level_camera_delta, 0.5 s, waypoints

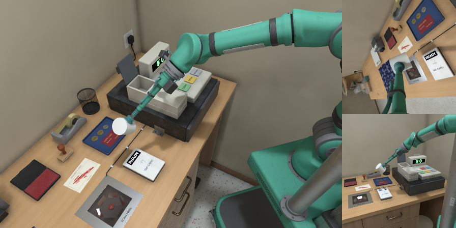R -141 585 502, -67 65 -34, 53 75 39, 0. Camera 815, 0 74 67, 100 0 0

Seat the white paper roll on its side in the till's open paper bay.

R516462661549491459500
